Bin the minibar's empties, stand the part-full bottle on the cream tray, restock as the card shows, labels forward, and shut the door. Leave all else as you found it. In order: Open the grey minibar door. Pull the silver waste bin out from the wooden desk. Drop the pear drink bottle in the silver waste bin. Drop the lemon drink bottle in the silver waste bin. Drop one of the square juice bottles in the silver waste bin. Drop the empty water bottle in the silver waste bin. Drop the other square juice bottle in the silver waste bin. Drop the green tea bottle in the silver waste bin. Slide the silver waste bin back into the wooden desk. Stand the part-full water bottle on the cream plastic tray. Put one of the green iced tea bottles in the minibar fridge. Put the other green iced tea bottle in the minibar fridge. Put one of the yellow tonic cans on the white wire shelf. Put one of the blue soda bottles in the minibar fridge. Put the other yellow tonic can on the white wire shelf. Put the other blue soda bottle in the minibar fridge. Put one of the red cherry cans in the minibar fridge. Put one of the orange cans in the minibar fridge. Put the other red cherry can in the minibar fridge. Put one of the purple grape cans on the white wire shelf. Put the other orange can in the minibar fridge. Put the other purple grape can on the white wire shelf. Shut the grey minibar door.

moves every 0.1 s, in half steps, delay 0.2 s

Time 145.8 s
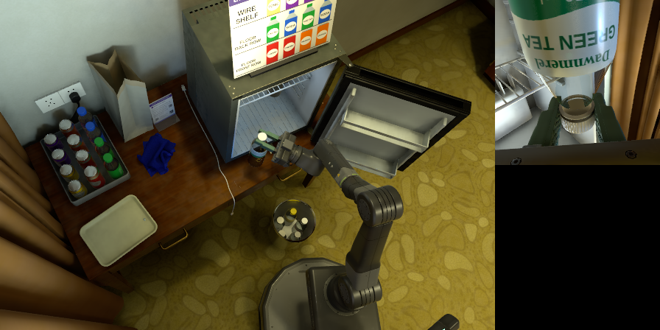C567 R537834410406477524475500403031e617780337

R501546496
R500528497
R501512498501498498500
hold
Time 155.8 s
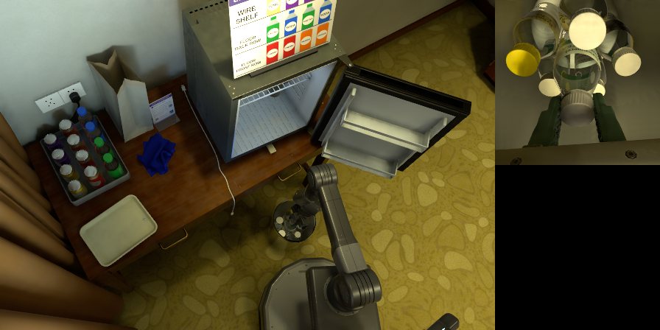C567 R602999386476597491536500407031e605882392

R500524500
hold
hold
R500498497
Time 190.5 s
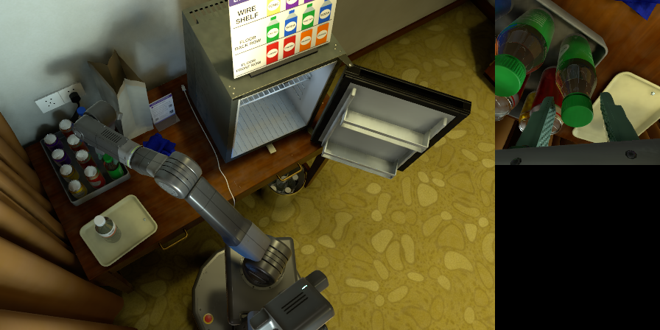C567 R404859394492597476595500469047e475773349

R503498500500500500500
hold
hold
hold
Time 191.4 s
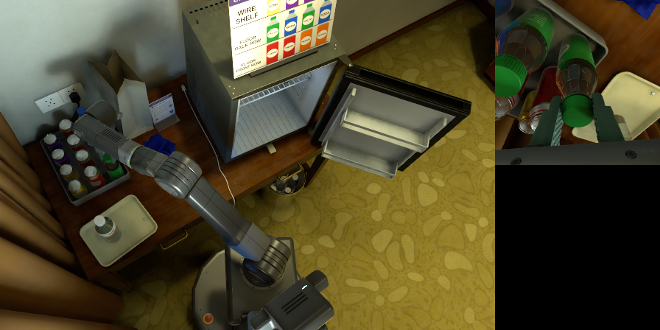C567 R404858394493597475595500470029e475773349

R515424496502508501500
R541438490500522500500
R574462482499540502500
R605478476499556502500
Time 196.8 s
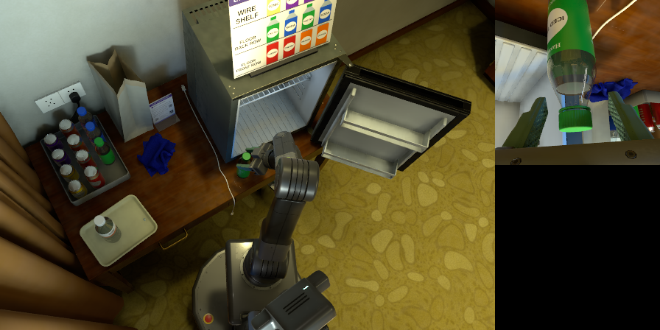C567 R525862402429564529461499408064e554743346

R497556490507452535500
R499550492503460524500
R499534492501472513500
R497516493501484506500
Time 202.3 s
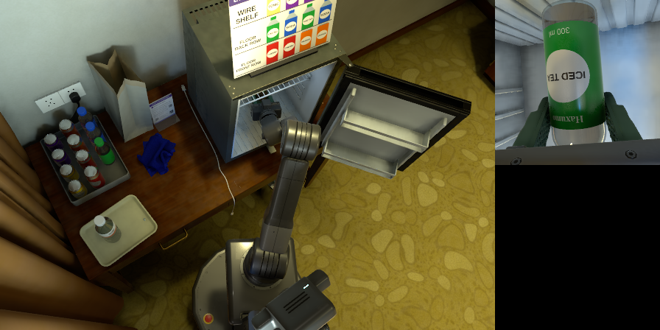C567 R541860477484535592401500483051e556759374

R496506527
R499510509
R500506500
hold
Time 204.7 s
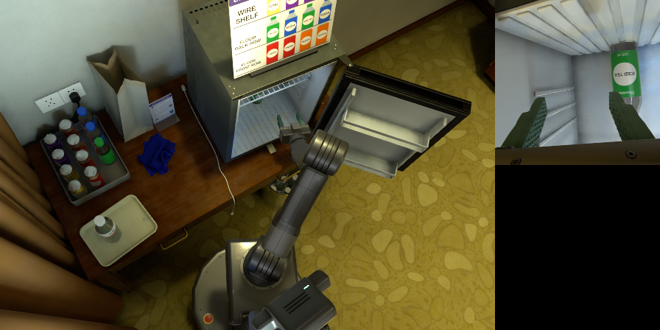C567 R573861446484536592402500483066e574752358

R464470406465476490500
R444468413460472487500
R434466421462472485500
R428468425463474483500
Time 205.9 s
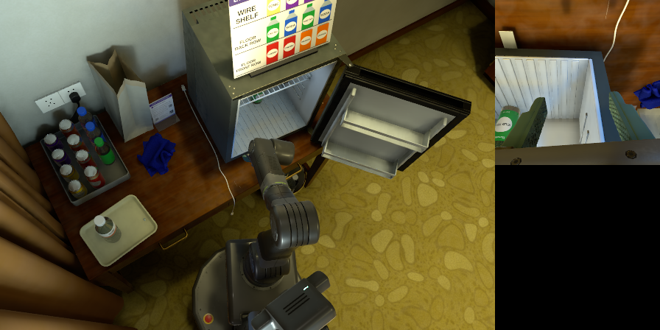C567 R527845399475591534420500440066e546735306

R373488476480494486500
R374490477482496487500
R374490477482496487500
R373490479481496489500
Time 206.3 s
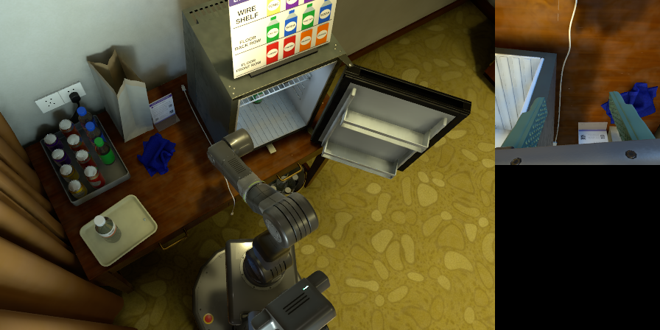C567 R500842393486597520423501437066e541735312

R372490480481496489500
R373488481484498488500
R373486486485500490500
R374484491486502492500
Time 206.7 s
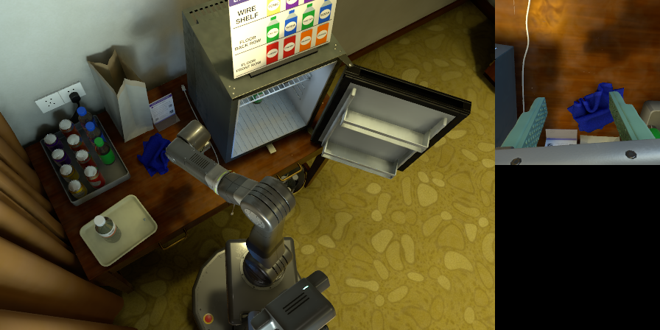C567 R472839389495600507424501435066e527737321

R374482499491504496500
R375478507496508499500
R375474517500514503500
R377472525505518506500
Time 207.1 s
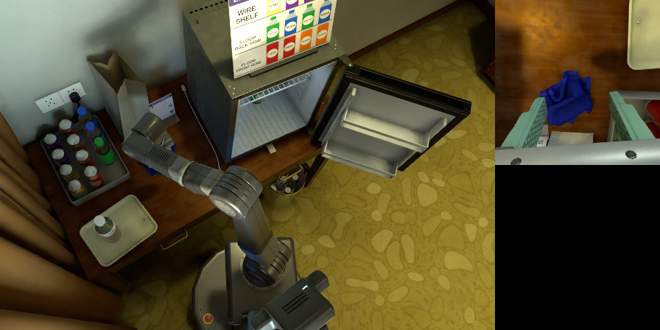C567 R444835388500600501422501437066e508744329

R380468535511522508500
R383464544516526512500
R385464551520528514500
R391470553521530512500
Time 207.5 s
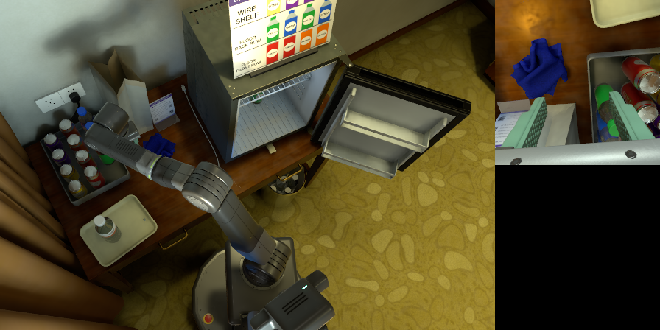C567 R417829396496600508413501451066e492754335

R409492546520526509500
R432520537515518506500
R461554527509510504500
R482580514505506503500
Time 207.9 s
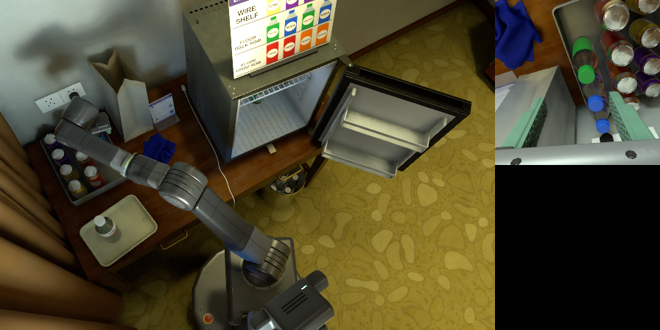C567 R397827406493597522405501468066e477766339

R495574507
R500554503
R503526500
R504508498
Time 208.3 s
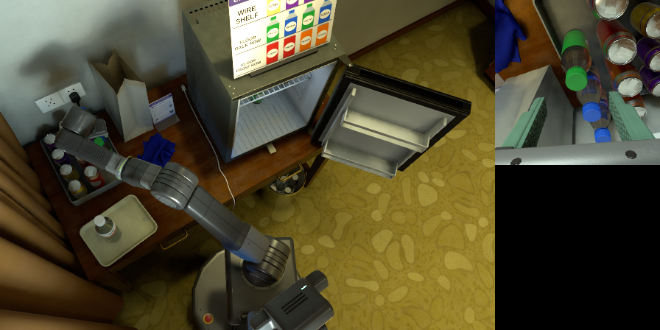C567 R394842408493597524404500471066e473770341

hold
hold
hold
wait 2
R506496499
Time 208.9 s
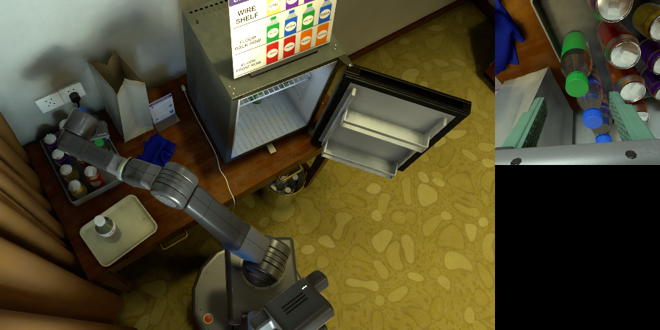C567 R395844408492597525404500471066e473770341

hold
R504498498
hold
R501498498
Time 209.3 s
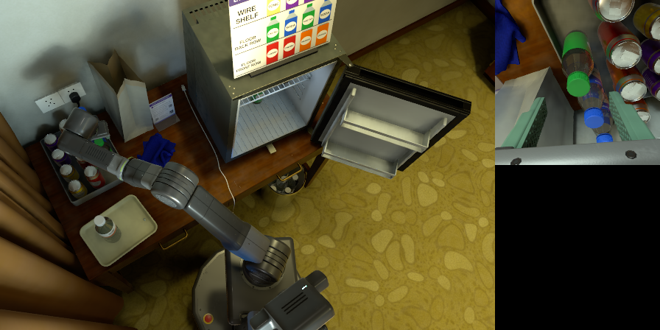C567 R395844408492597525404500471066e474770341

R502504501504506501482
R499518504510520503500
R498530506517532504500
R500534507519536504500
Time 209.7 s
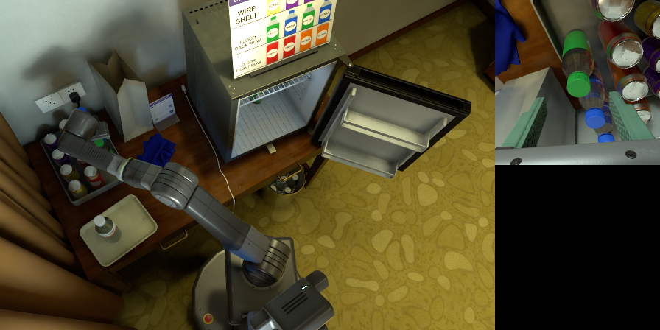C567 R395845409494596528403500477066e473770340

R502536511520538502500
R502536511520540499500
R501534508518538498500
R501528506516532499500
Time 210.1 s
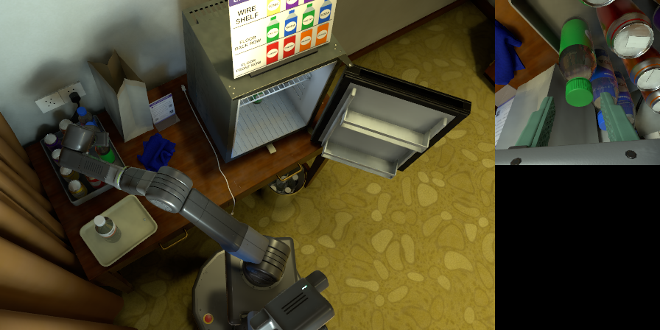C567 R395854411503590542400501506048e468775339

R503518502512520501500
hold
R503498500503502500500
hold
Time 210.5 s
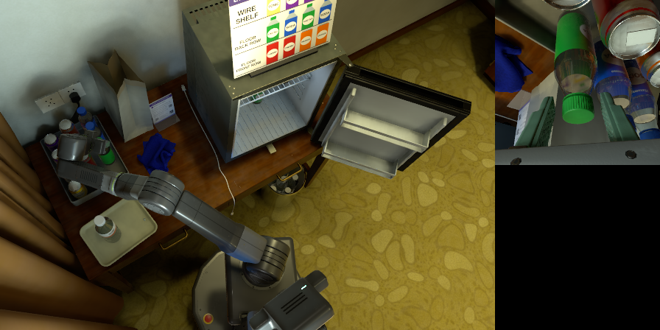C567 R395858412510587549402500522048e464780338

hold
R501498498499500502475
hold
R503498500500500500500
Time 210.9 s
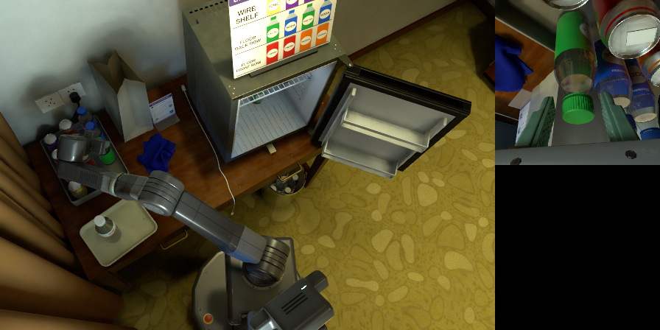C567 R395858412511586549402500522048e464780338

hold
hold
hold
hold
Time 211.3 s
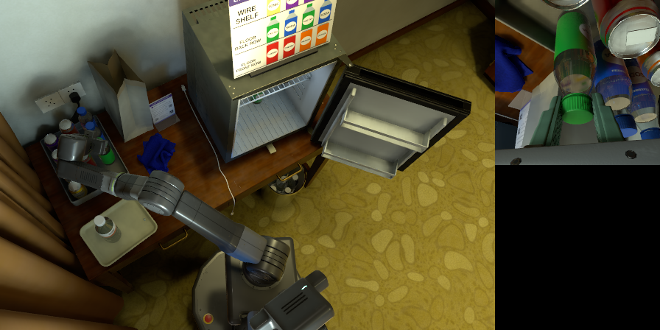C567 R395858412511586549402500522030e464780338

R501498498500500500493
hold
hold
R504476498
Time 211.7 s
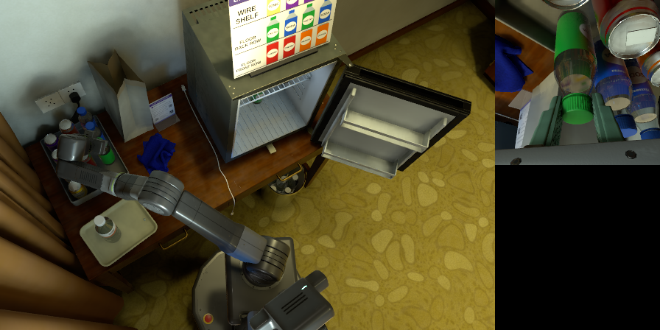C567 R395858412511586549402500522030e464780338

R504452498
R507428497500498500500
R516422494500494500500
R543436484499484502500
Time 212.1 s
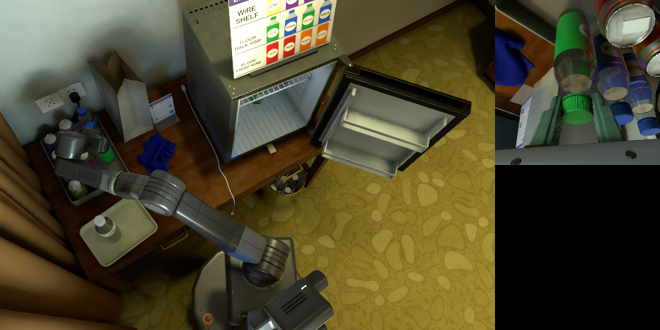C567 R395850412511587549402500521030e466777338

R573458473499472502500
R601470464500462500500
R616478457500456500500
R622482456498454499500
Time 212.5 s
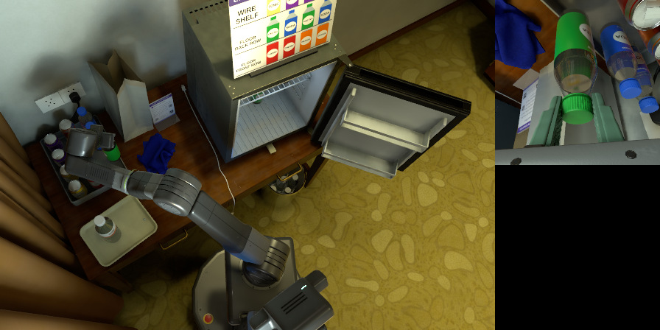C567 R409840407501587550400500502030e483759332

R623482455498454499500
R623482455498454499500
R623482455500454497500
R622484456500452497500
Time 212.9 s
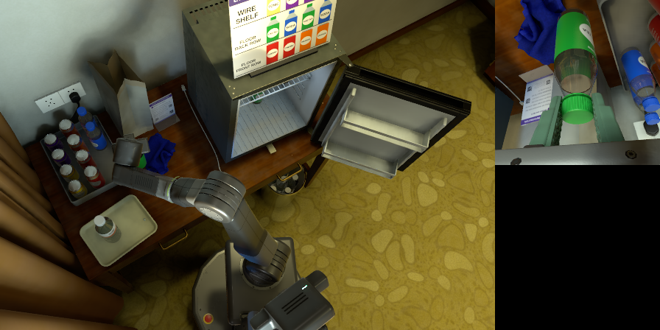C567 R435837398483587546406499467030e511742323

R622486459498452499500
R618490468498456499500
R611496478500458497500
R600502487500460497500
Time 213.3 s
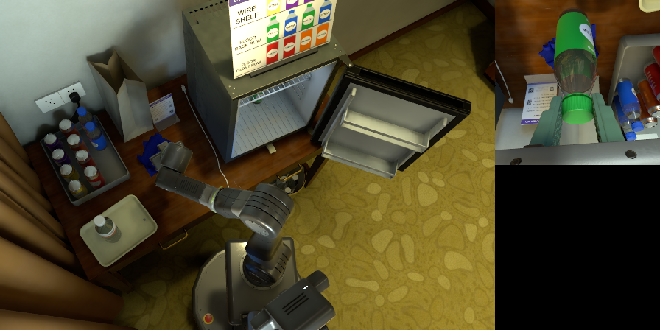C567 R461834389468587537423499436030e536735312

R592504494500462500500
R588508501500464500500
R586510507501464498500
R585514511501464498500
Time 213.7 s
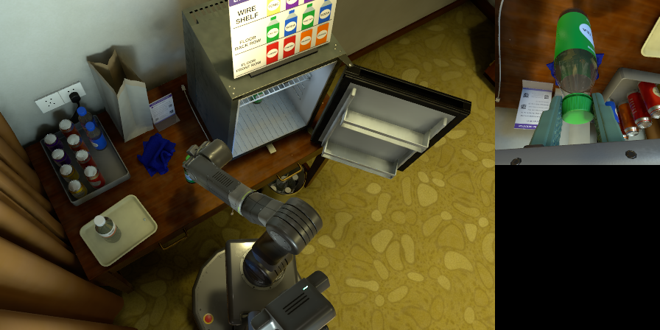C567 R482835387459587527444499417030e547735305

R586518517500462500500
R592526526500460500500
R599532536501458498500
R606538544500454500500
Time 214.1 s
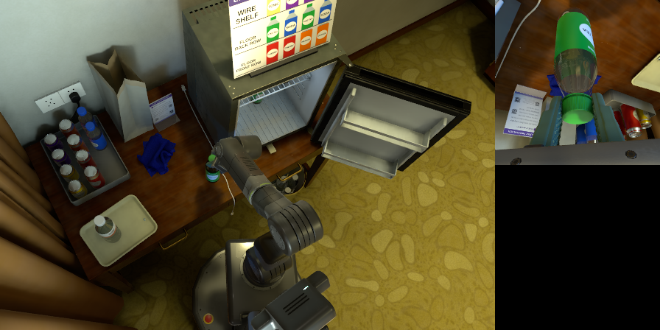C567 R501840391453587515470500405030e545735308

R611542547500452500500
R610542549500452500500
R604540544500456500500
R578542531500466500500
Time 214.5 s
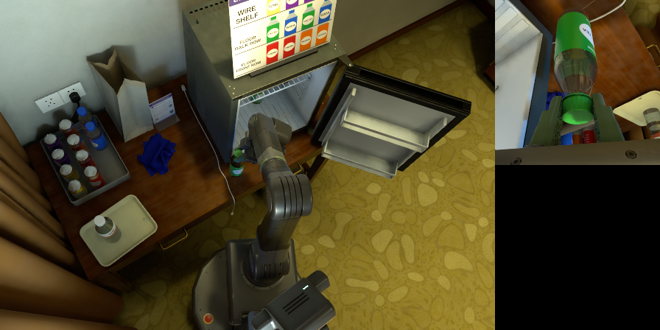C567 R524848400450587498504500400030e544737330

R548542519500478500500
R521534508
R508522503
R501510498
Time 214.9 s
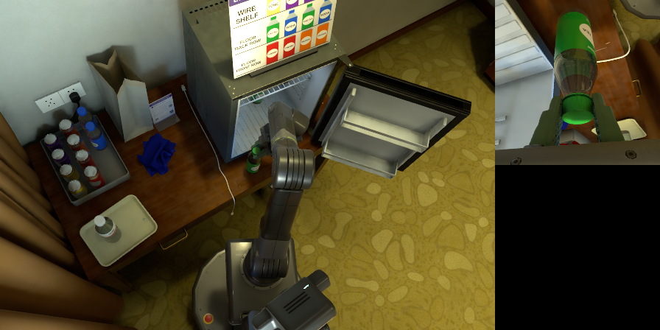C567 R536857405451586489521500402030e548742346

hold
hold
hold
hold
hold
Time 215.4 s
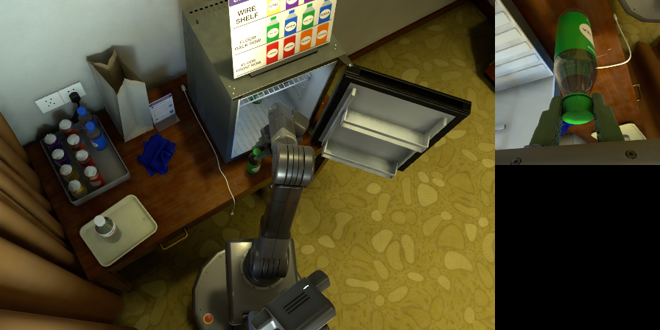C567 R536859405451586489521500402030e548743347

R498498499
hold
hold
R500496497
hold
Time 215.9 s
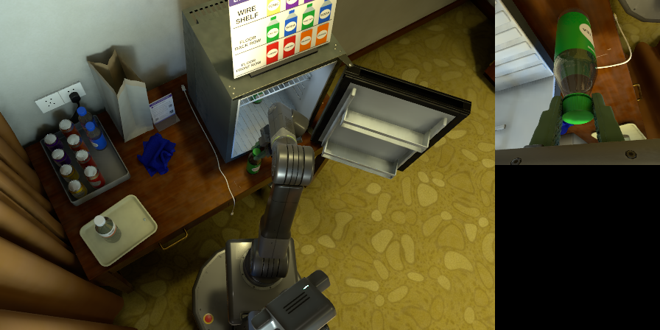C567 R536859406451586489521500402030e548743347

R500498497500498500535
hold
hold
hold
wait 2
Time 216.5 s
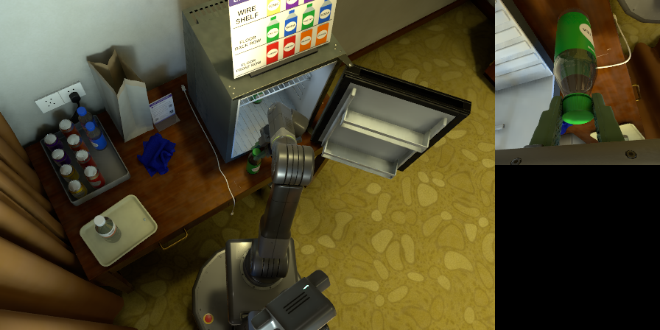C567 R536859405451587489522500402044e548743347

hold
hold
hold
R498502499499510512500
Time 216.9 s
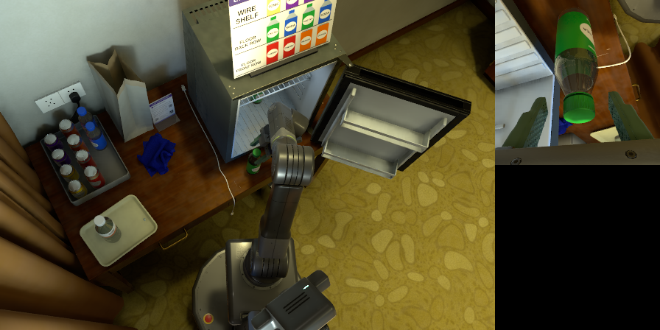C567 R536859405451586489522500402065e548743347

R496504499497520522500
R496506499496528534500
R493508500498534545500
R493512503500540549500
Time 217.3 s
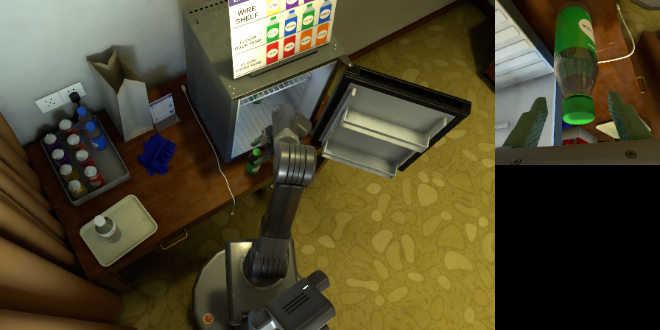C567 R535860406441580493512500401065e551744350

R495520504504542547500
R497536505509548543500
R498552506509552539500
R500568507509554529500
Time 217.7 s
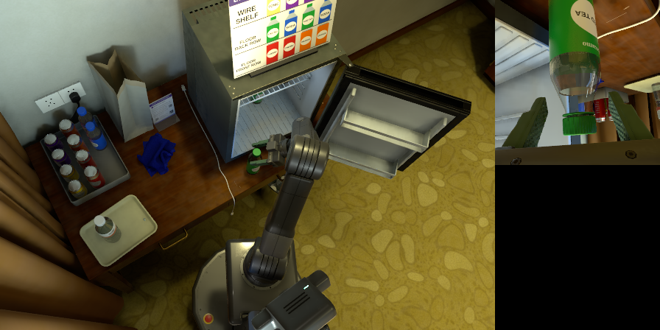C567 R534864406418555515482500402065e563750358

R503576507509550519500
R503564502507540510500
R502544501505528506500
R500522500
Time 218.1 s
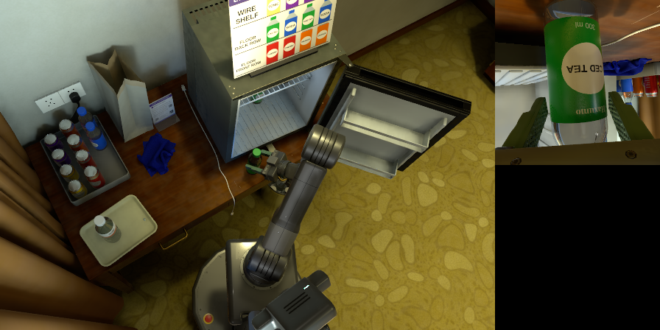C567 R534879408421537550446500416065e578764373

R500506500500504500500
hold
R500498497500500500500
R500498497500500500483
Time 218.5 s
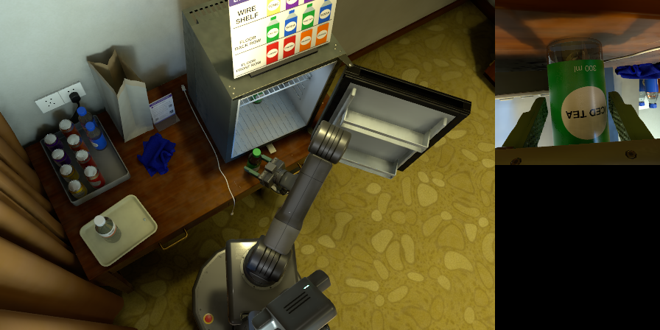C567 R535883409426535558439500421065e580768376

hold
hold
hold
R498500499
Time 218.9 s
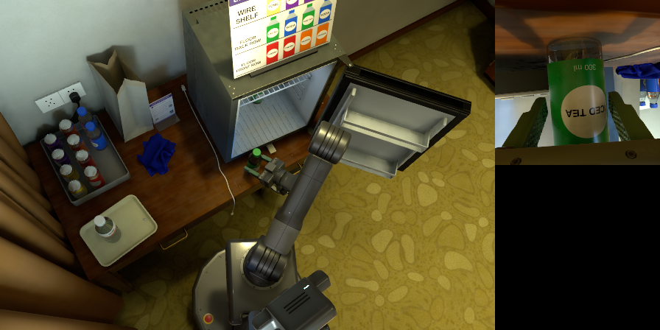C567 R535883408426535558439500421052e580768376

hold
R498500499500500500496
hold
hold
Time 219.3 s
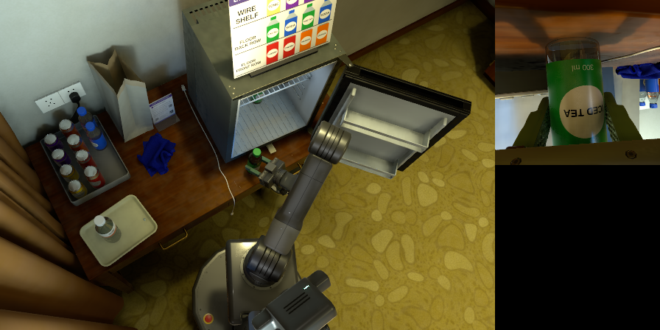C567 R535883408426535558439500421051e580768376

R498476499
R496452502
R495436514502506501500
R495434528502514501500
R497444532502516501500
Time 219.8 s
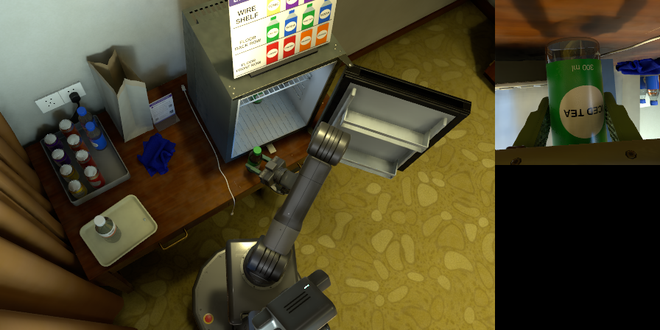C567 R534876409426535558438500421051e576760369

R498460528500514500500
R500478517
hold
R500498500
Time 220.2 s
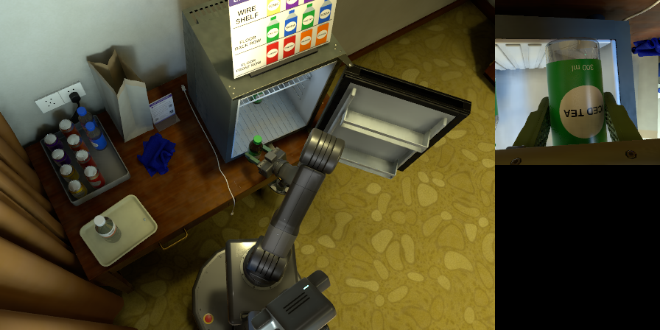C567 R534866416433535565430500428051e569753361

R498498499502502501500
hold
hold
R487500522
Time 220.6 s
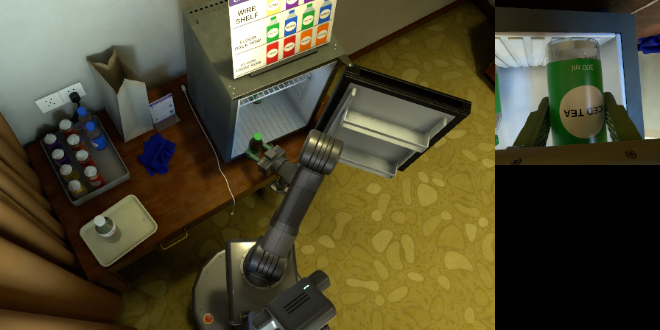C567 R534866416433534566430500429051e569753361

R474500550
R461502575
R455502588
R452502596
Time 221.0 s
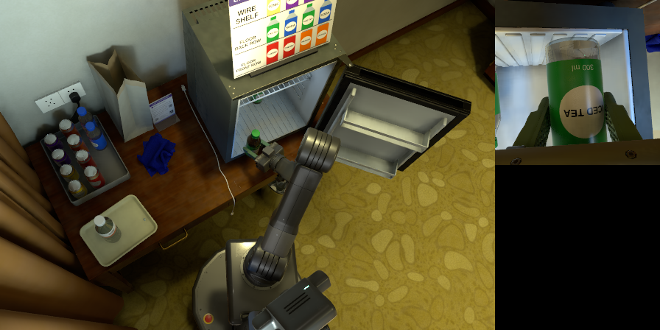C567 R530866424433534566430500429051e565755366

R451502597
R452500591
R454500582
R454498568
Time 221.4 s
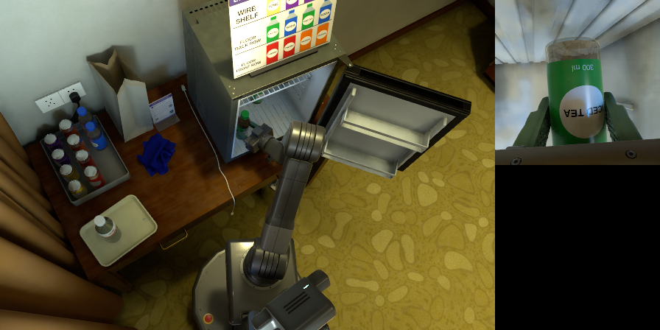C567 R519868445433534566430500429051e557759374

R452498557
R452498547
R455498542
R469502530
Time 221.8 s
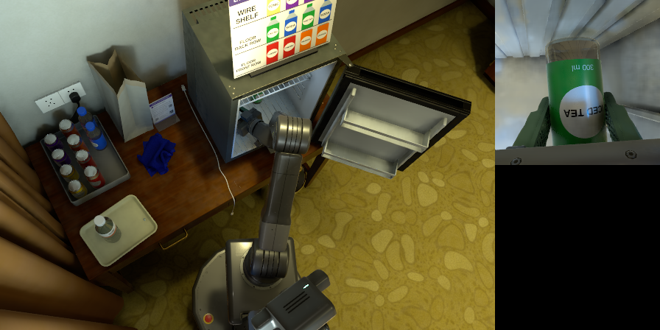C567 R509868460433534566430500429051e550763379

R482506514
R494504505
hold
hold
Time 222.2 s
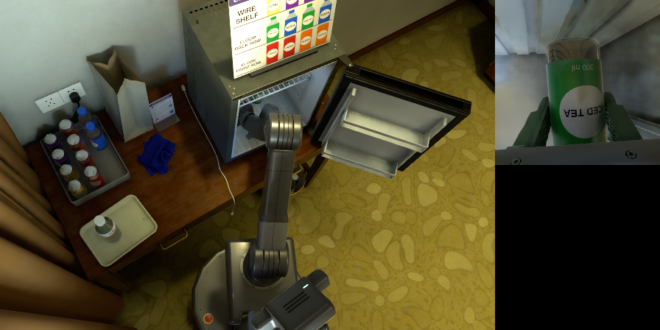C567 R503869465433534566430500429051e547766382

hold
hold
R501498498500500500514
hold
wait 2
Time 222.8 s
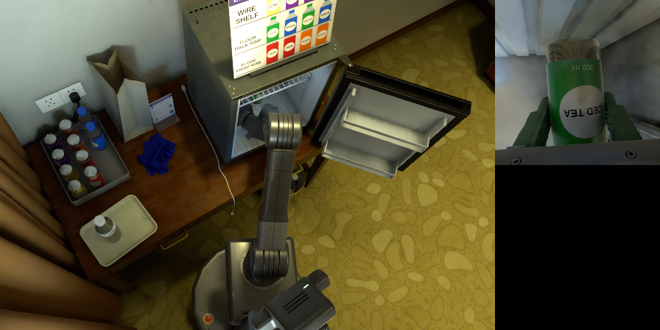C567 R503870466433534566430500429051e547766382

hold
hold
hold
hold
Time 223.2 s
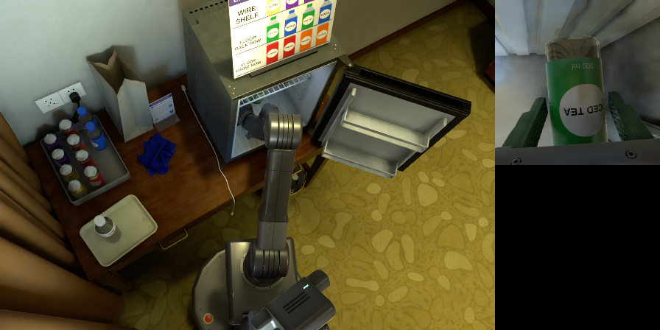C567 R503869466433534566430500429065e547766382

R518498478
R539496459
R561496442
R572498433
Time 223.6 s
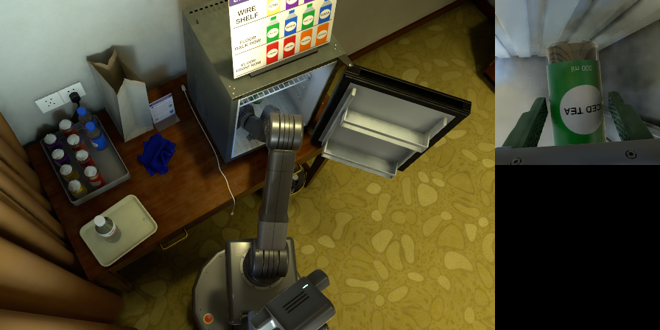C567 R507869461433534566429500429065e549764380

R578498428
R580498425
R582500423
R582500423
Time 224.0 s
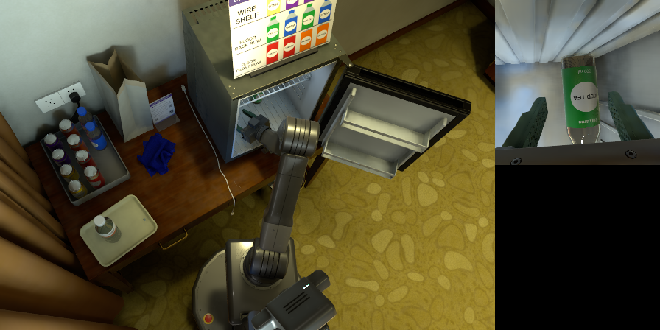C567 R524869446433534566429500429065e560760375

R580498422500498500500
R573496422498498499500
R544492421498494496500
R505484420495490494500
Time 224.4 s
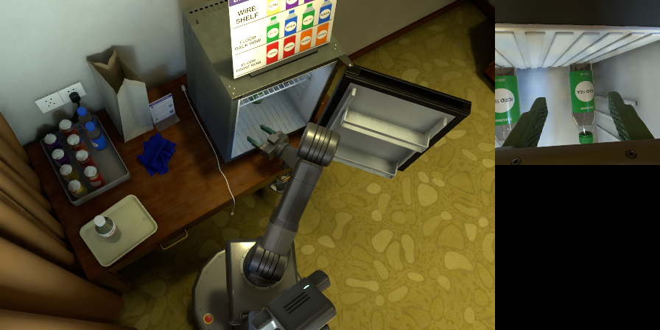C567 R541869430433534566430500429065e572757367

R457474418491484489500
R419466418490480486500
R401462418489478485500
R399462418489478485500
